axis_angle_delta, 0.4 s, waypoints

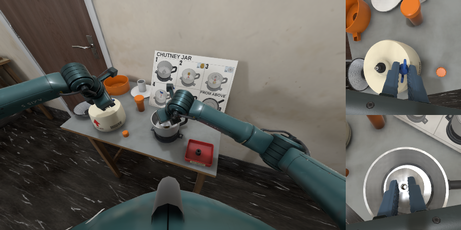R 529 17 105, 51 25 -82, 46 -89 2, 17. L 564 246 170, 55 1 -84, -69 -56 -46, 15. Base. Head -1 44. Camera 111 -2 530, 72 -2 -70, -3 -100 0

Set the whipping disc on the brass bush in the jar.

right position: 0.1 0.0 -0.9; rotation: -0.02 -0.71 -0.71 0.7; gripper: 0.0
left gripper: 0.0
base: 0.0 0.0 0.0
head: -0.1 -0.1
